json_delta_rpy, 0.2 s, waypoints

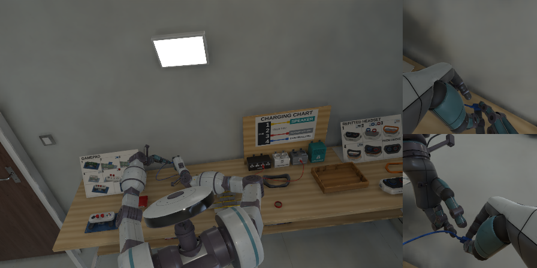R 998 -151 933, 86 7 -50, 51 -13 85, 0, tips 21 45 153, 25 69 154, 9 56 78. L 1008 -104 947, -22 -84 -50, -88 -5 48, 21, tips 21 -29 153, 23 -87 155, 9 -54 93. Base. Camera -501 76 2186, 78 -24 -57, -37 -92 -12

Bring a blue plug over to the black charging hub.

{"right": {"position": {"x": -2.4, "y": 6.2, "z": 3.4}, "rotation": {"roll": 0.3, "pitch": -5.4, "yaw": 0.7}, "thumb": {"thumb_x": 2.1, "thumb_y": 12.8, "thumb_z": -4.0}, "index": {"index_x": 2.0, "index_y": -11.7, "index_z": -4.0}, "middle": {"middle_x": 0.0, "middle_y": 0.0, "middle_z": -0.1}}, "left": {"position": {"x": 0.0, "y": 0.1, "z": -0.2}, "thumb": {"thumb_x": 0.1, "thumb_y": 0.3, "thumb_z": 0.0}, "index": {"index_x": -0.1, "index_y": -0.2, "index_z": 0.0}, "middle": {"middle_x": 0.0, "middle_y": 0.0, "middle_z": 0.1}}, "base": {"forward": 0.0, "left": -0.1, "turn_left": 0.0}}
